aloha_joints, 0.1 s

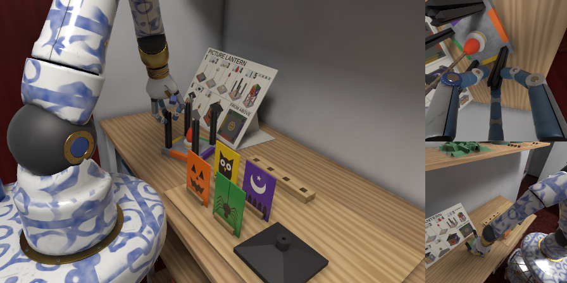R joints -27 24 24 116 -29 28 -74, 394 340 135, 24 17 -96, -81 58 -10, 23, tips 0 -21 147, 15 8 146, -18 10 147. Torso joints 515. Base. Camera 36 -435 496, 50 73 -46, 84 -54 5
[-0.475, 0.423, 0.417, 2.017, -0.499, 0.495, -1.285, 0.16, 0.000, -0.021, 0.147, 0.015, 0.008, 0.146, -0.018, 0.010, 0.147, 0.515, 0.000, 0.000, 0.000]

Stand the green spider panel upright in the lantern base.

[-0.473, 0.421, 0.419, 2.017, -0.497, 0.497, -1.287, 0.19, 0.000, -0.021, 0.147, 0.019, 0.011, 0.146, -0.018, 0.010, 0.147, 0.515, 0.000, 0.000, 0.000]
